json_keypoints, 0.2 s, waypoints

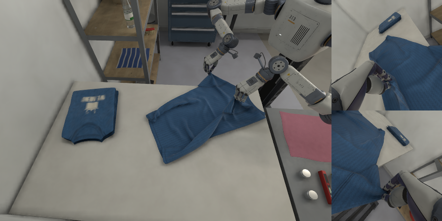R 488 -185 841, -1 0 -100, 98 -19 -1, 1, tips 16 36 124, 22 53 126, 6 53 126, -12 47 122, -27 49 110. L 543 114 943, 0 0 -100, -98 19 0, 0, tips 13 -41 125, 23 -52 126, 4 -51 126, -12 -47 121, -28 -49 110. Base. Camera 1121 407 1641, -24 -48 -84, -88 48 -2
{"right": {"points": [488.8, -185.6, 961.2, 477.7, -183.0, 841.3, 498.6, -187.1, 841.2], "thumb": [15.5, 36.5, 124.5], "index": [21.9, 52.8, 126.3], "middle": [6.1, 52.7, 126.2], "ring": [-12.4, 46.8, 121.6], "little": [-27.3, 49.3, 109.5]}, "left": {"points": [543.1, 114.2, 1062.7, 533.0, 116.2, 942.7, 552.6, 112.5, 942.6], "thumb": [13.4, -40.8, 124.8], "index": [22.7, -51.6, 126.1], "middle": [4.2, -51.5, 125.9], "ring": [-12.4, -47.1, 121.4], "little": [-28.0, -48.8, 109.6]}, "base": [0.0, 0.0, 0.000]}

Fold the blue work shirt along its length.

{"right": {"points": [489.0, -185.6, 961.2, 478.4, -183.3, 841.2, 498.0, -187.1, 841.1], "thumb": [20.9, 76.2, 101.8], "index": [18.4, 28.1, 113.9], "middle": [4.5, 40.2, 119.0], "ring": [-12.4, 47.3, 121.5], "little": [-27.2, 49.3, 109.5]}, "left": {"points": [546.4, 138.9, 1085.9, 537.0, 140.7, 965.9, 556.6, 136.9, 966.0], "thumb": [20.3, -81.8, 100.6], "index": [17.8, -26.3, 112.9], "middle": [4.7, -38.5, 119.0], "ring": [-12.4, -47.0, 121.4], "little": [-27.8, -49.5, 109.6]}, "base": [0.0, -0.1, 0.000]}
